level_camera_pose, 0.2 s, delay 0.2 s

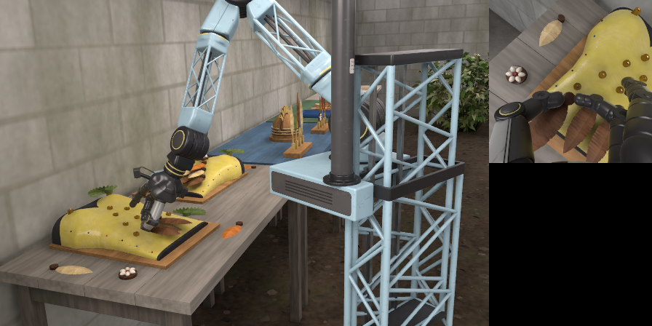R -316 502 1306, -55 83 4, -21 -18 96, 15, tips 0 -23 159, 30 99 174, 0 16 161, -30 99 175. Base. Camera 1399, -1 25 97, 100 4 0
R421625577445583504479482596015t500500500i500500500m500500500r500500500 B500500500

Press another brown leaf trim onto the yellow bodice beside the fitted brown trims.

R419626577445583500475483595001t500513493i500495503m500480489r500495502
